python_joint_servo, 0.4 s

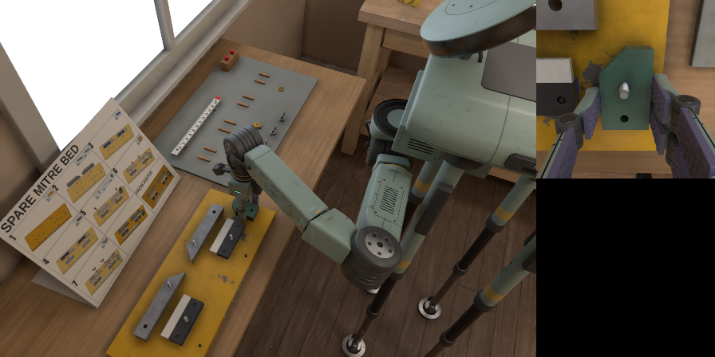R joints -100 99 78 127 76 94 -28, 529 218 46, 0 0 -100, 1 -100 0, 42. Torso joints 596. Base. Camera 221 795 1007, 24 -57 -79, -92 -40 1
arm.servo_j([-1.754, 1.724, 1.361, 2.215, 1.325, 1.641, -0.492])
arm.gripper.move(0.042)
torso.move(0.596)
base.move(0.000, 0.000, 0.000)

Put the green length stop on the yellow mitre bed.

arm.servo_j([-1.755, 1.723, 1.363, 2.217, 1.327, 1.639, -0.493])
arm.gripper.move(0.057)
